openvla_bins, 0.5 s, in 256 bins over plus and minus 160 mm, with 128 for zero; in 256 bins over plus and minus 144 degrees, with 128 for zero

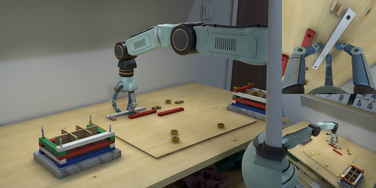R -63 67 1509, -2 96 29, -63 -24 73, 40, tips 0 -28 146, 24 15 147, -24 14 147. Base. Camera 514, 1 -96 -28

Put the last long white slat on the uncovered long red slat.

128 128 128 128 128 128 31 128 135 128 122 124 128 135 124 127 128 128 128
